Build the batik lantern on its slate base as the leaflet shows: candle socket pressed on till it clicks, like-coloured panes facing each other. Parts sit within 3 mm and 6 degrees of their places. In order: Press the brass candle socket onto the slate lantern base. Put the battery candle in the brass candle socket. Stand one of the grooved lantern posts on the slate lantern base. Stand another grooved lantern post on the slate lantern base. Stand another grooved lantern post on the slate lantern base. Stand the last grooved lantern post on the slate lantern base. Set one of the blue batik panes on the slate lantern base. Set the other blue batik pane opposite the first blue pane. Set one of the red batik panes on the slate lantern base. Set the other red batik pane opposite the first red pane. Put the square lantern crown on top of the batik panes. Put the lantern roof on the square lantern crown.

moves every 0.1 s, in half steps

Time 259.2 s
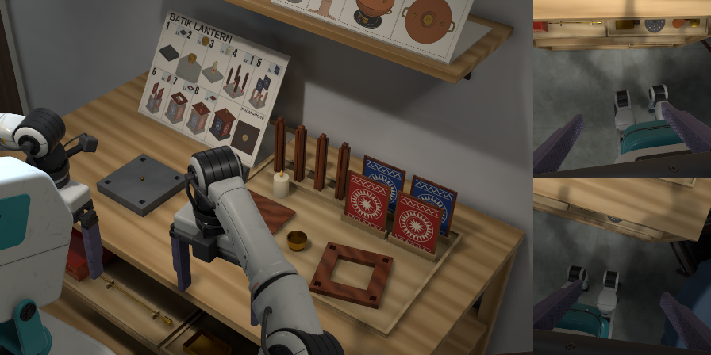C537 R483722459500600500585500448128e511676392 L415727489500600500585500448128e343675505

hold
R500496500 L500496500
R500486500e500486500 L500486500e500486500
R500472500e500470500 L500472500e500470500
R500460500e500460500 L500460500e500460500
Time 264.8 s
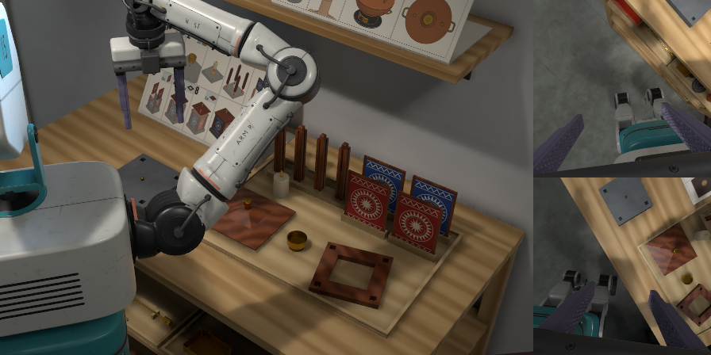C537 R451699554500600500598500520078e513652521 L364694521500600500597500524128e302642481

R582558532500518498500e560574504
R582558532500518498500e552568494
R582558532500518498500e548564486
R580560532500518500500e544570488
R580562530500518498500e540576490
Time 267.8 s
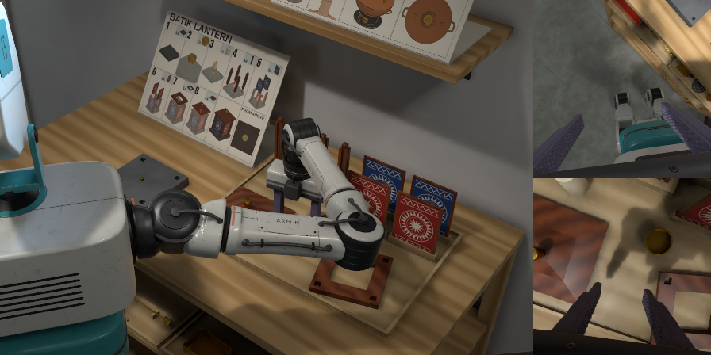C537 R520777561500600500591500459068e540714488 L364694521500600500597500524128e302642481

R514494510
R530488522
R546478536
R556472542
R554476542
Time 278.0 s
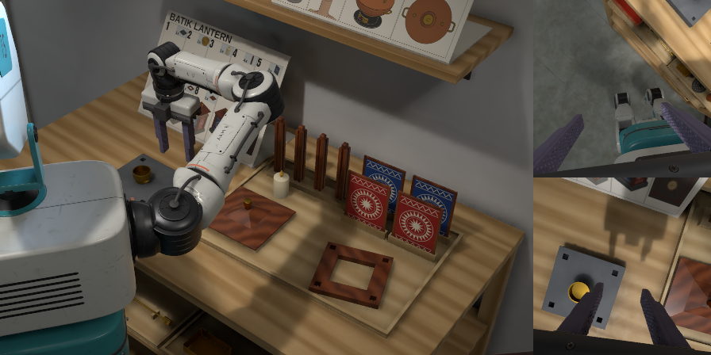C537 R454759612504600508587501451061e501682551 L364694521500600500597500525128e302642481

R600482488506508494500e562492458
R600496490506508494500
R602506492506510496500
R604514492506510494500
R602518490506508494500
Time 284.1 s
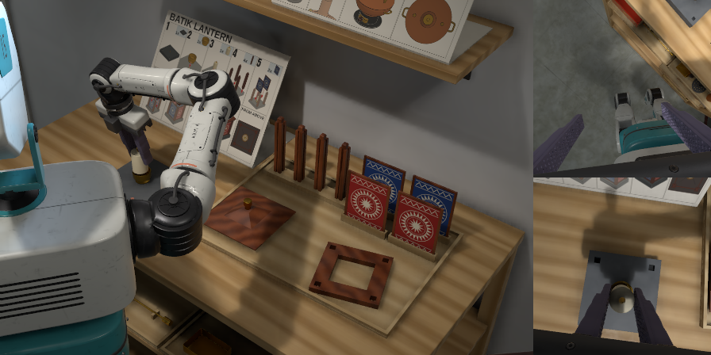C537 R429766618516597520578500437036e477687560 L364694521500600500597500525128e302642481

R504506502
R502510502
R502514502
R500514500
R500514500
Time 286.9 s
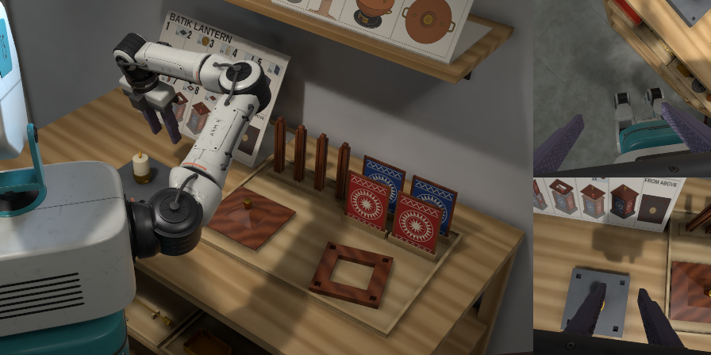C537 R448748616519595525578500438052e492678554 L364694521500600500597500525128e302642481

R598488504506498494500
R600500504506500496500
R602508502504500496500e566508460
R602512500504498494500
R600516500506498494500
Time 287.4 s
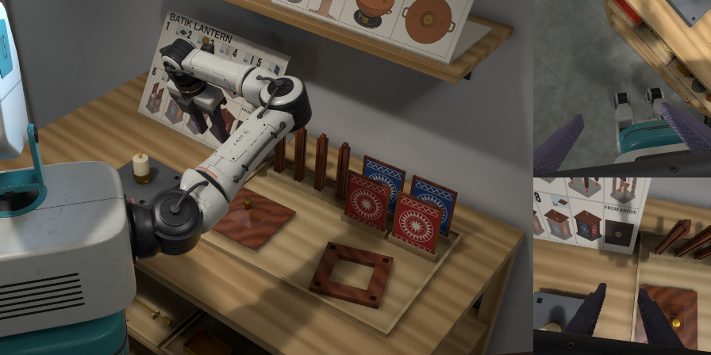C537 R476749616523593530580500439052e511680543 L364694521500600500597500525128e302642481

R600520500506498494500
R600522504506500496500
R596520506506500496500
R584518508
R568516508
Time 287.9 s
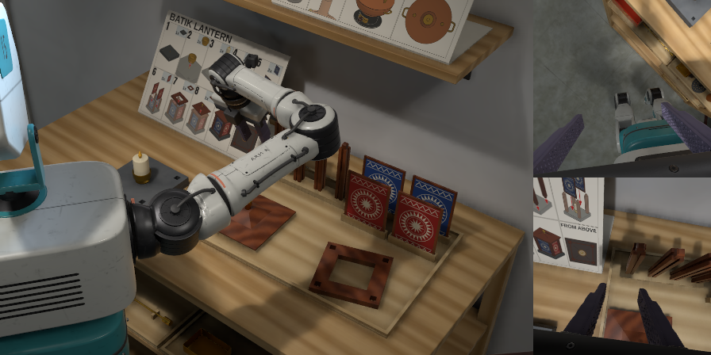C537 R501754618525591534580501440052e524688532 L364694521500600500597500525128e302642481

R546512508
R526508508
R510502506
hold
R500500502
hold
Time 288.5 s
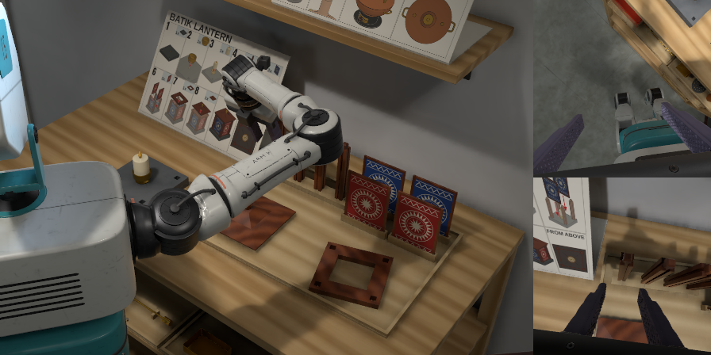C537 R506756619525591534580500440052e526689531 L364694521500600500597500525128e302642481

R500500500
hold
R502500502500500500486
R512504518500498500500e492494510
R524508534e486490516
R530510542500498500500e482494522
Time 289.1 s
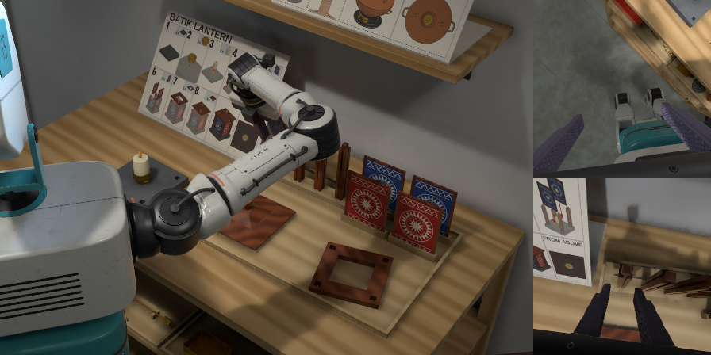C537 R509757623525591534580500440038e524688532 L364694521500600500597500524128e302642481

R530512544e482502522
R524512536
R518508524
R510504512
hold
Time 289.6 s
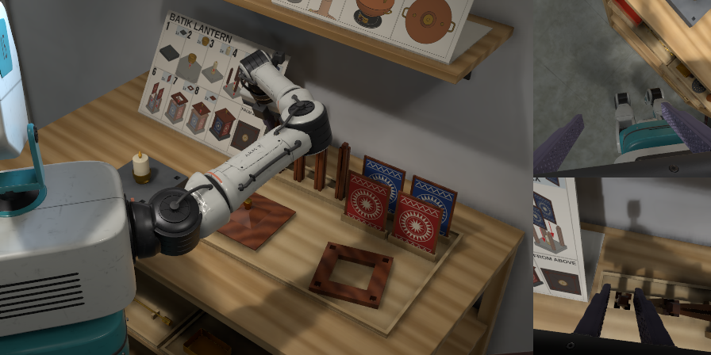C537 R515759631525591534581500441038e521689537 L364694521500600500597500524128e302642481

hold
hold
R500500500500500498462
hold
hold
hold
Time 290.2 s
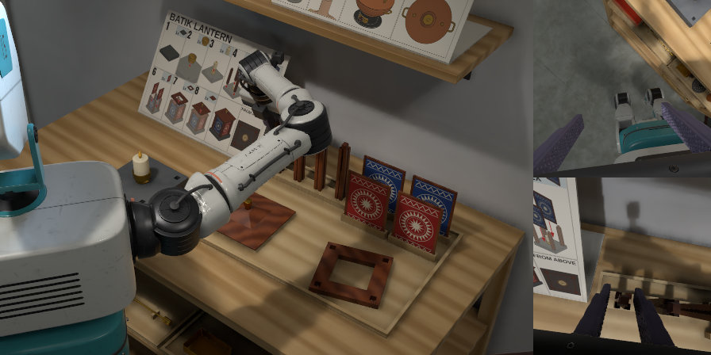C537 R515759631526590534581499441034e520689537 L364694521500600500597500525128e302642481

hold
hold
R500490500
R500476500
R490468500
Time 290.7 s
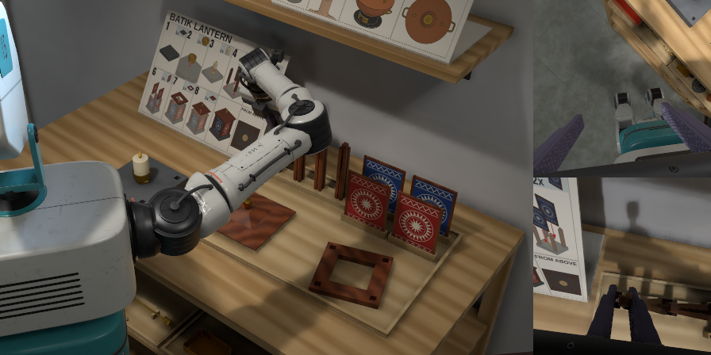C537 R515757631526590534581499441019e521688537 L364694521500600500597500525128e302642481

R472474502
R444478504
R418476508
R402474506
R396476506
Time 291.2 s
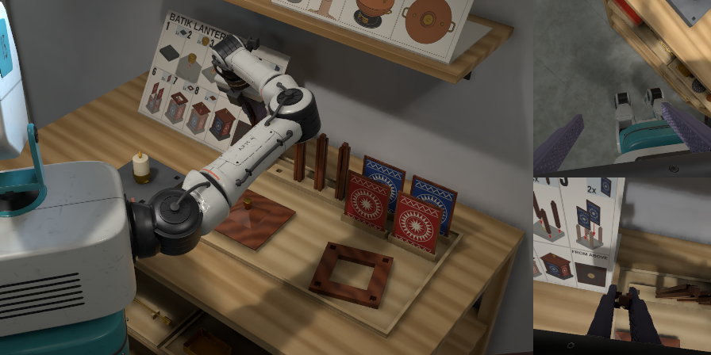C537 R498750632526590534581499441019e514684542 L364694521500600500597500525128e302642481

R396478508500502502500e444474536
R396478508
R396476508
R396478506
R396480506500502500500
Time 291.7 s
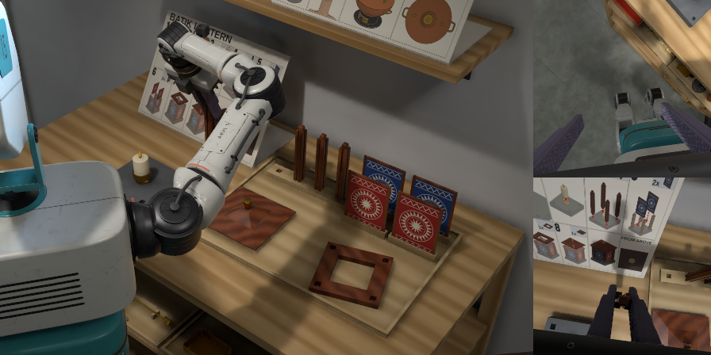C537 R469744634526591534580500440019e497678552 L364694521500600500597500524128e302642481

R394480506
R394482506
R396486504
R396492496502502502500
R396498486
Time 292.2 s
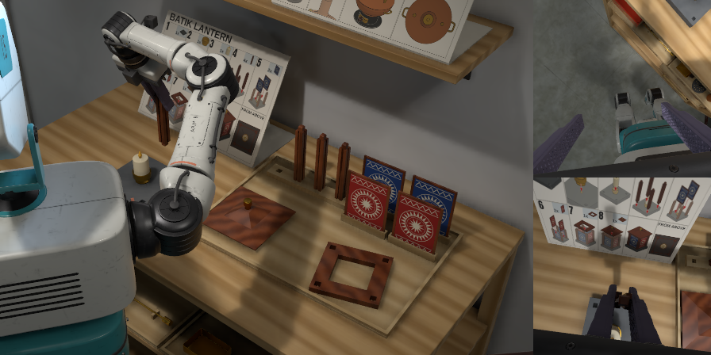C537 R440740635526591533579500439019e475677558 L364694521500600500597500525128e302642481

R400508472
R406522458500502500500e438498502
R414532448
R424536442
R438538444
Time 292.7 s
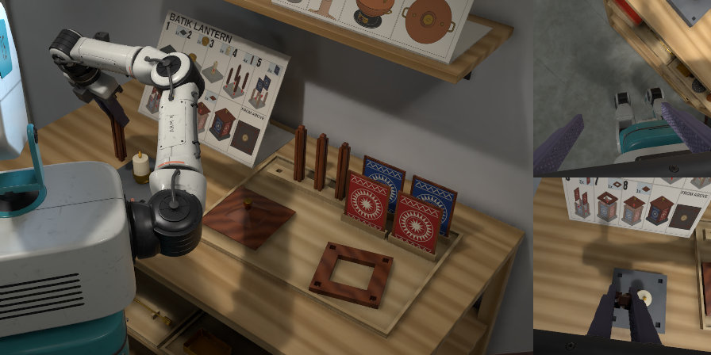C537 R416746623527590534578500438019e460677559 L364694521500600500597500525128e302642481

R454534454
R472528470
R486524484498502500500
R496518494
R500508500
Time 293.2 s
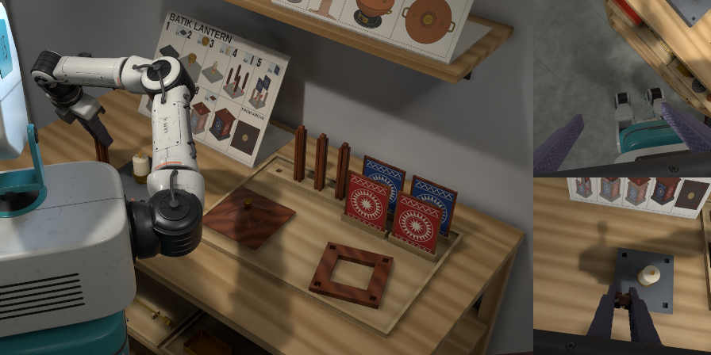C537 R408753616527591533578500437019e456680559 L364694521500600500597500524128e302642481

hold
hold
R500500500
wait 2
R502504502
R504508504
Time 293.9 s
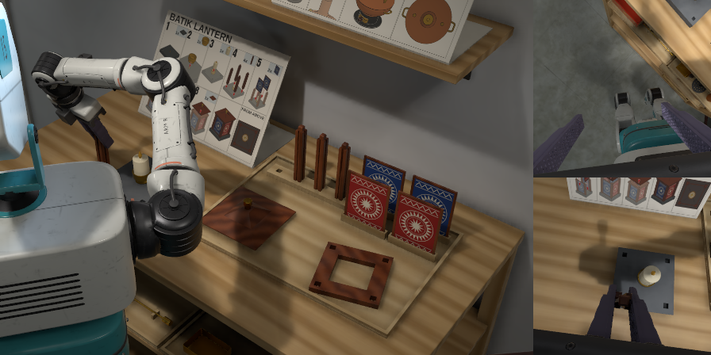C537 R409754616527591533578500437019e456680559 L364694521500600500597500525128e302642481

R502512504
R500514502
R500516500
R500514500
R500510500
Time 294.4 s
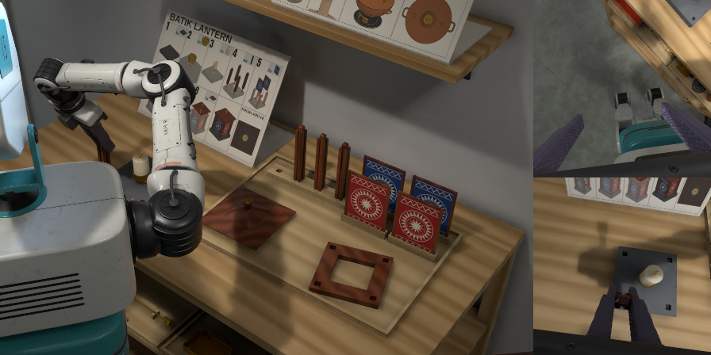C537 R409758617527591533578500437019e456682560 L364694521500600500597500525128e302642481

hold
hold
R500502500500500498518
hold
R500502500500500500500
hold
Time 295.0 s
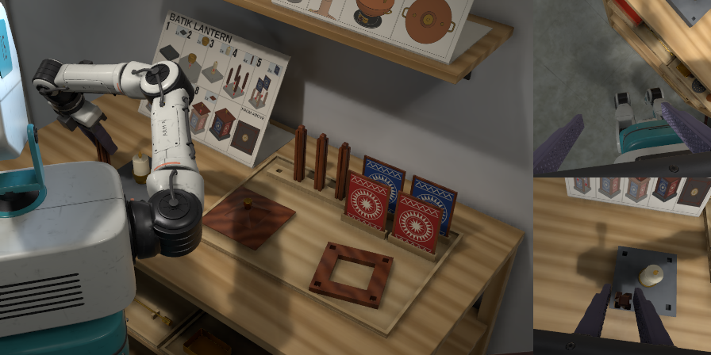C537 R409758617528590533578499437037e455682560 L364694521500600500597500525128e302642481

R498488496
R494470492
R494460494
R500466500
R516470518
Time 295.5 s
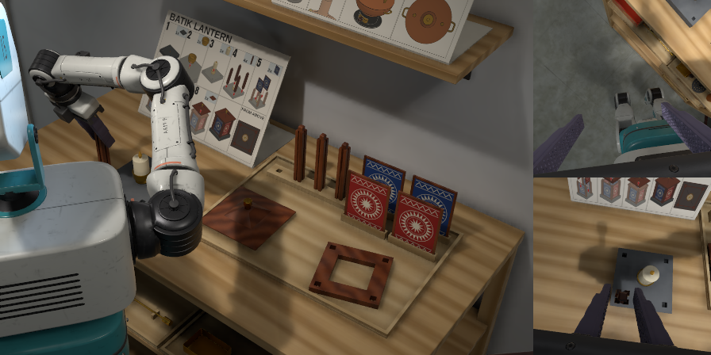C537 R408751616527590533578499437037e456679559 L364694521500600500597500525128e302642481

R536472544
R556472562500498500500
R570472568
R578472568
R584474562
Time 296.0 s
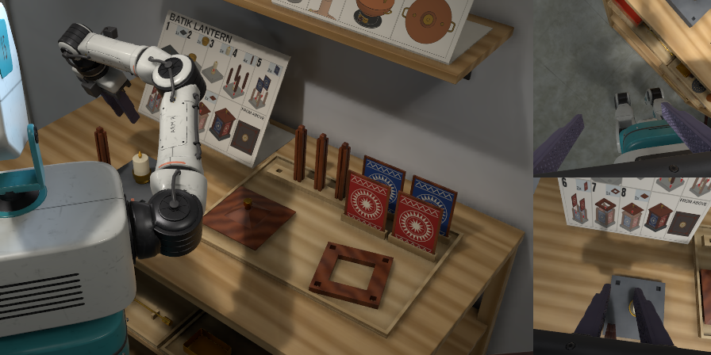C537 R424743631527591533578499438037e462679559 L364694521500600500597500524128e302642481

R592482548502498500500
R598488532
R602494512
R602502492
R602510474500498500500e600488472
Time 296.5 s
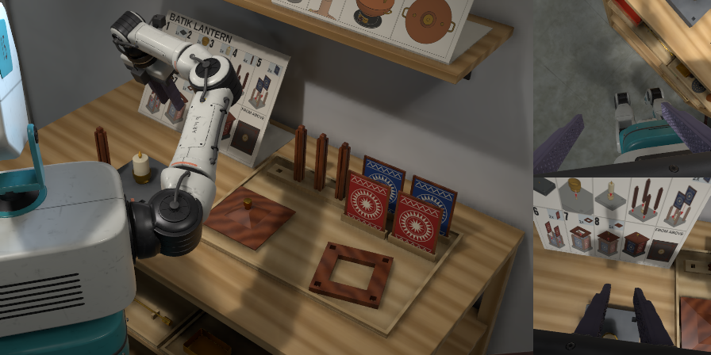C537 R450741637526590534579500439037e481678557 L364694521500600500597500524128e302642481

R600516462e602494464
R596518454
R594520450498500500500
R594520452
R596522458
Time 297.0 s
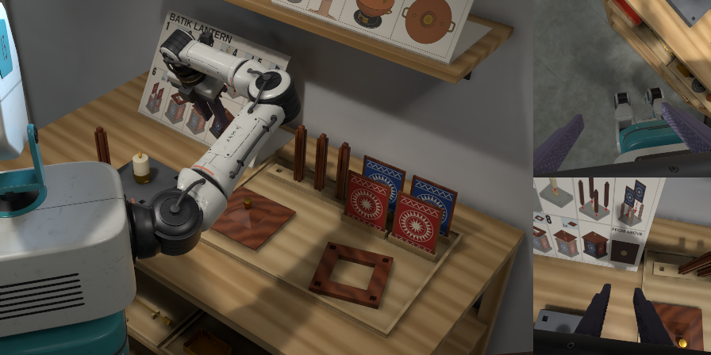C537 R477746625526590534580500440037e508679545 L364694521500600500597500525128e302642481

R598522462498500500500
R598524460
R598524460
R598524460
R590522464
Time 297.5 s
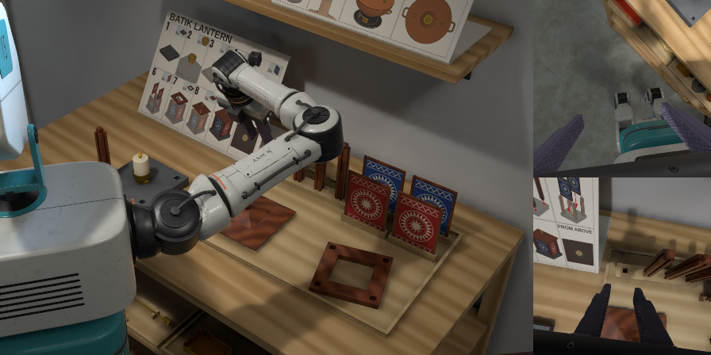C537 R504752614525591534580500440037e527688528 L364694521500600500597500525128e302642481

R578518470
R560514480
R538510492
R520506500
R508502502
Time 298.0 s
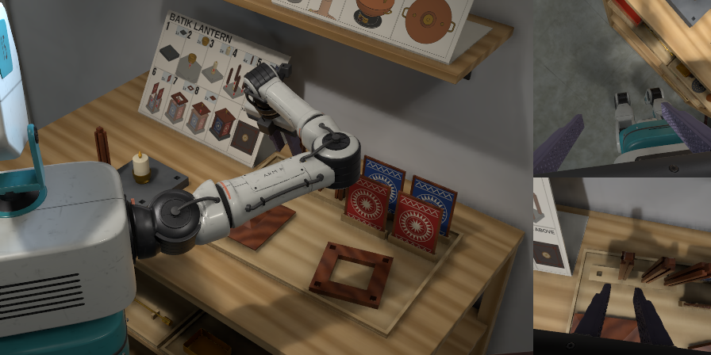C537 R518755610525591534580500440037e533694519 L364694521500600500597500525128e302642481

hold
hold
hold
R512506518502498500500
R524510536502496500500e490486516
R530514544
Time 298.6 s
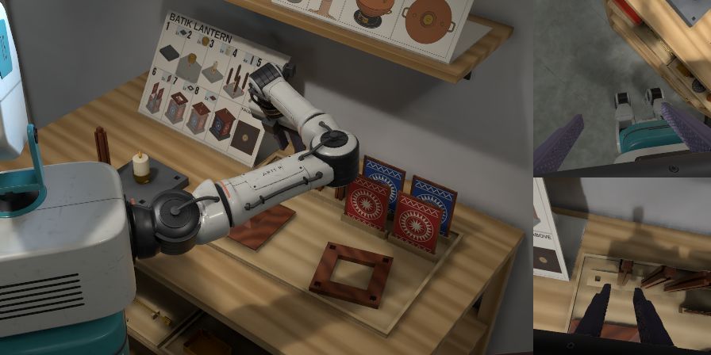C537 R521757614525591534581500441037e532693521 L364694521500600500597500524128e302642481

R532512546
R526512536
R518506524
R508502512
hold
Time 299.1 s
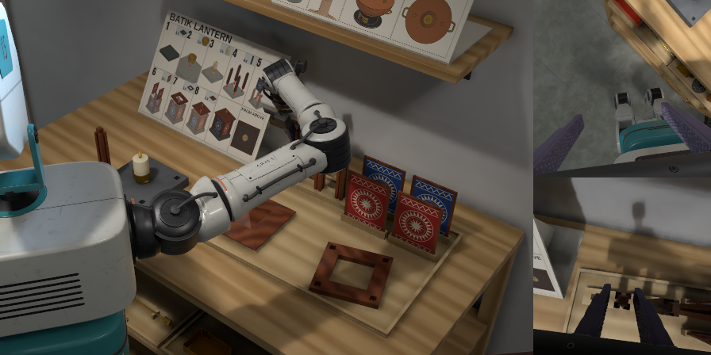C537 R527759622525591534581500441037e529691526 L364694521500600500597500524128e302642481

R500500500
hold
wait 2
R500500500500500500462
hold
hold
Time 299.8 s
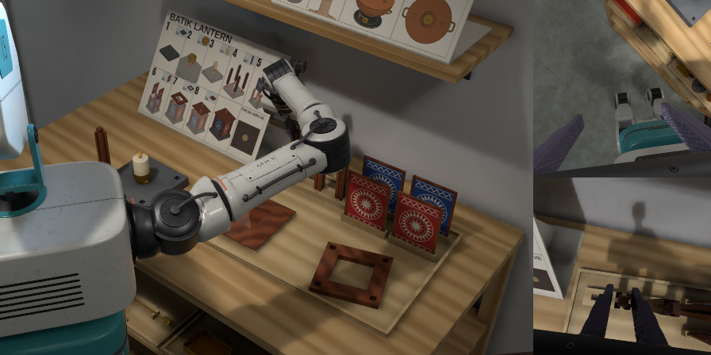C537 R527759622525590535581500441020e529691526 L364694521500600500597500525128e302642481

hold
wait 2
R500492500
R500476500
R490468500
R474474504
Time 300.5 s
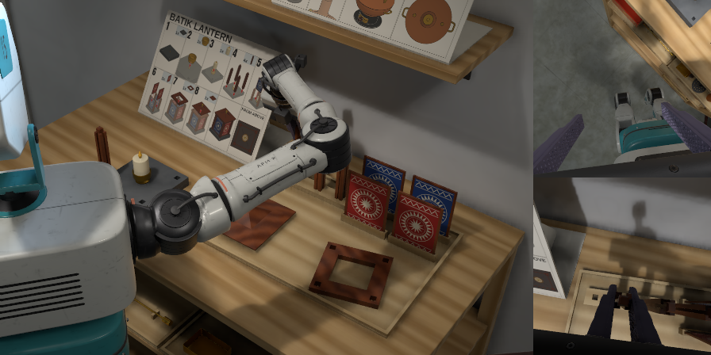C537 R527756622525590535581500441019e529690526 L364694521500600500597500525128e302642481

R448476508
R422476512
R404474514
R398474514498502500500
R398474514
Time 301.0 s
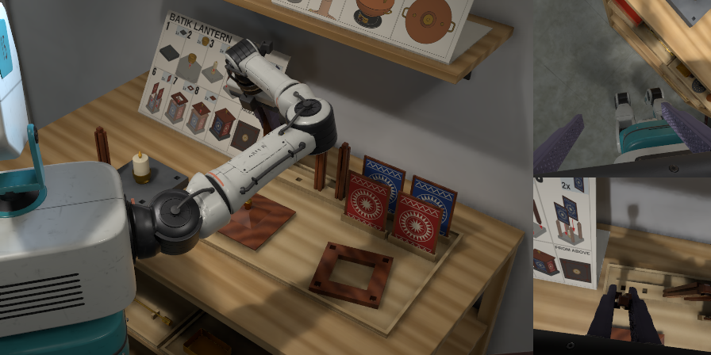C537 R505748625525590534580500441019e521685535 L364694521500600500597500525128e303642481

R398476514500502500500e446466544
R398476516
R398474516500502502500
R398482516
R396488516
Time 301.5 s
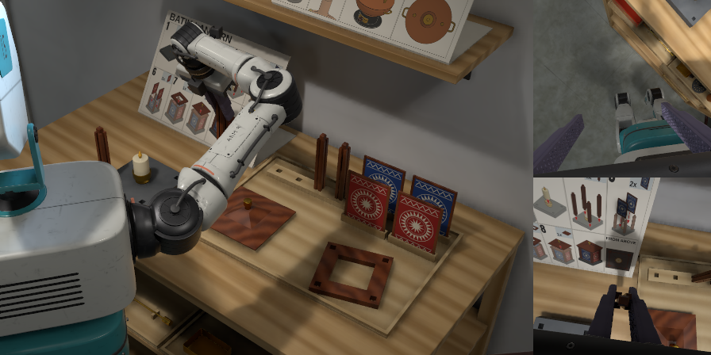C537 R477742630526591533579500439019e505678547 L364694521500600500597500525128e302642481

R396498518500502500500
R398508520
R398516520502502500500
R398522520
R400524520
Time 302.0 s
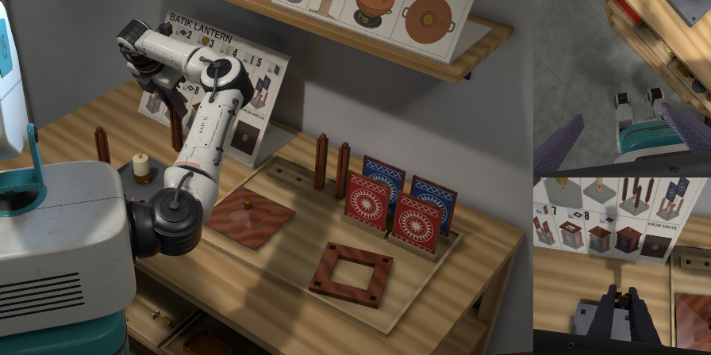C537 R451744634527591533578500437019e481678557 L364694521500600500597500525128e302642481

R402526522500500502500
R414524518
R434522514502500500500
R456520510
R480520506
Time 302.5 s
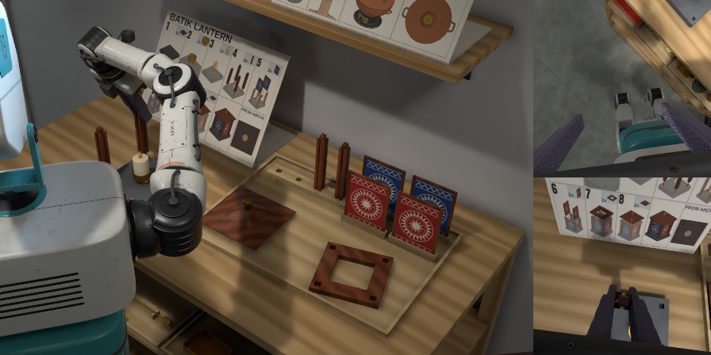C537 R428751639527591533578500437019e460685561 L364694521500600500597500525128e302642481

R494516502
hold
hold
hold
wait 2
R502504504
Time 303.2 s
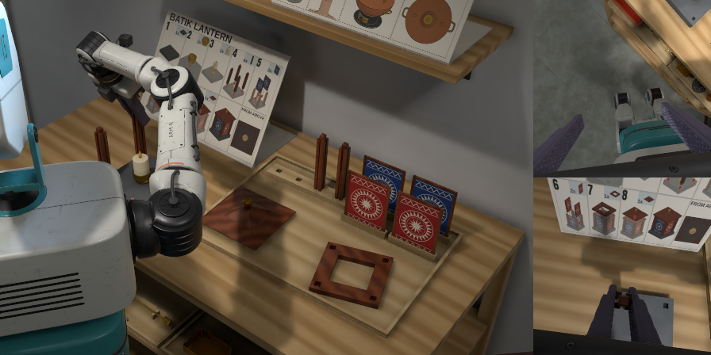C537 R427753639526591533578500437019e459686561 L364694521500600500597500524128e302642481

R504508506500502498500
R502512504
R500514502
R500516500
R500516500
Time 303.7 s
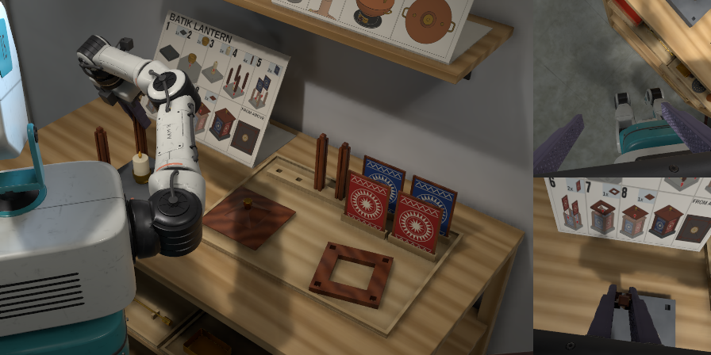C537 R428757640528590533577500437019e458688561 L364694521500600500597500525128e302642481

R500510500
hold
hold
R500502500500500500518
hold
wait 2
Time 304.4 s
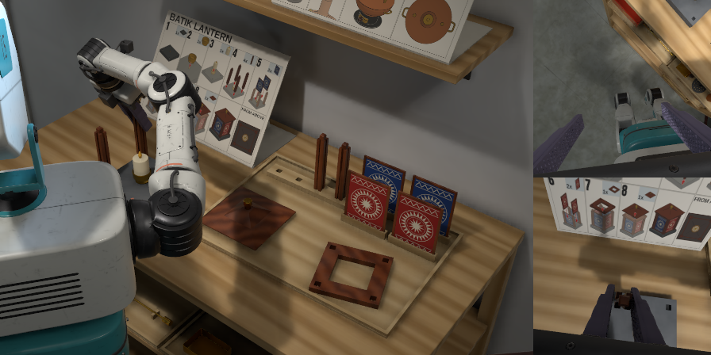C537 R428758640528590533577500437036e458688561 L364694521500600500597500524128e302642481

hold
hold
R498490498
R494470492
R494458492
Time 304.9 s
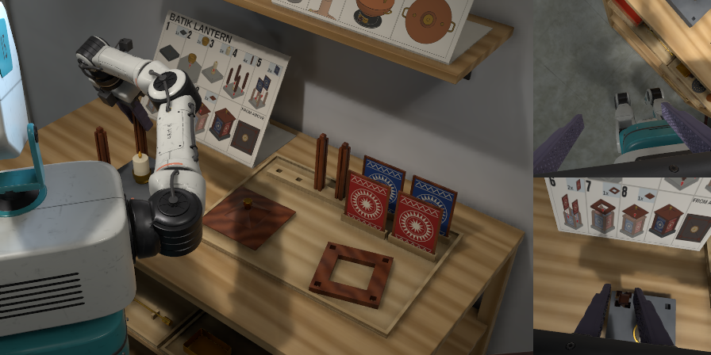C537 R427755639528590533577500437037e458687561 L364694521500600500597500525128e302642481

R498460498
R508458508
R524444522500498500500
R542436526
R556442516
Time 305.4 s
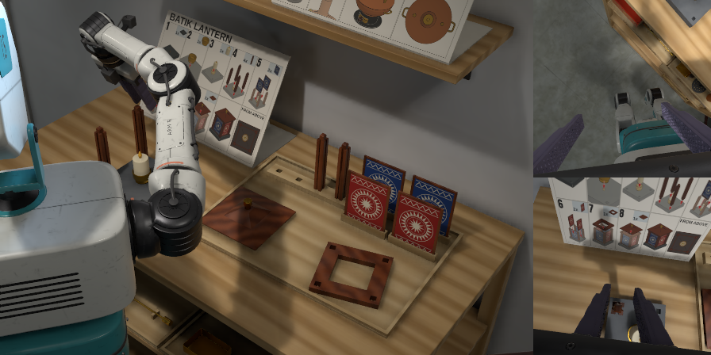C537 R432741643527590533578500437037e459682560 L364694521500600500597500525128e302642481

R570454502e554466492
R582466486500498500500
R592476470
R596486460
R596494454
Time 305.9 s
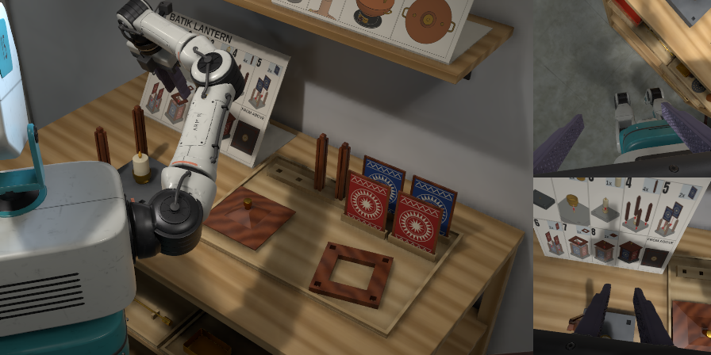C537 R454732638527590534579500438037e483674555 L364694521500600500597500524128e302642481

R594498450498498500500
R594500450
R598502454
R600504460498500500500
R602504466
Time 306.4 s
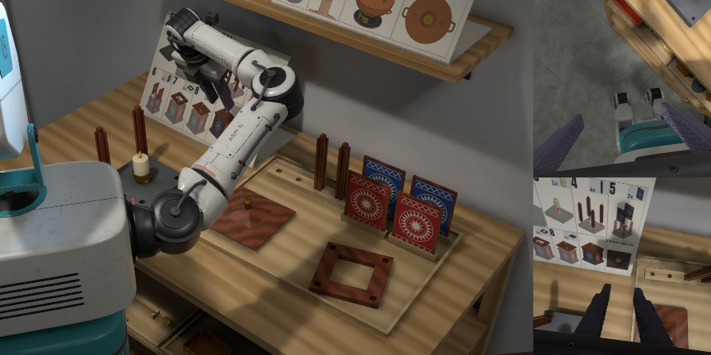C537 R481732625526590534579500439037e510675542 L364694521500600500597499525128e302642481

R602506466
R602510464498498500500e564524444
R600512462
R598514462
R598516460
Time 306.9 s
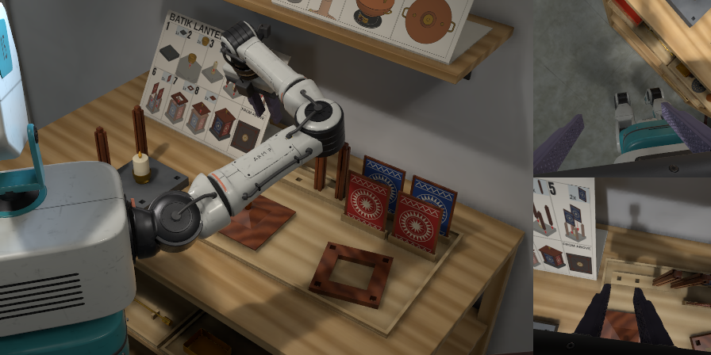C537 R506735616525591534580500440037e527684526 L364694521500600500597500524128e302642481

R598514460500500498500
R592514462
R580514468
R560514478
R536514490
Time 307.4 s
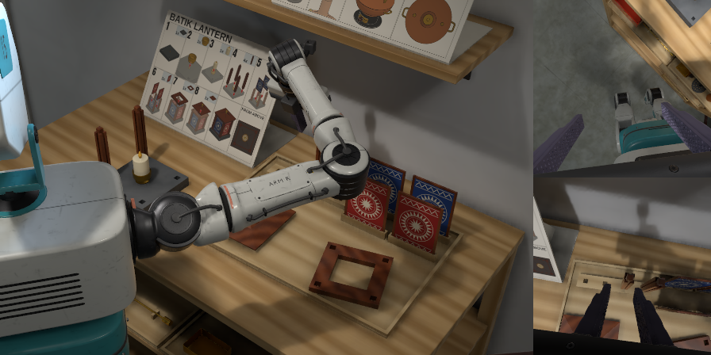C537 R531739606525591534580500441037e536696513 L364694521500600500597500525128e302642481

R518510498
hold
hold
hold
R504516508
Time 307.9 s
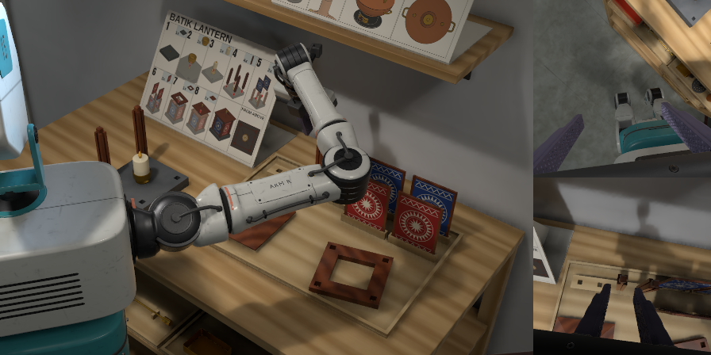C537 R533741605525591534580500440037e537696512 L364694521500600500597500524128e302642481

R510534516500498500500
R516550522
R518558524
R516556522
R512546518
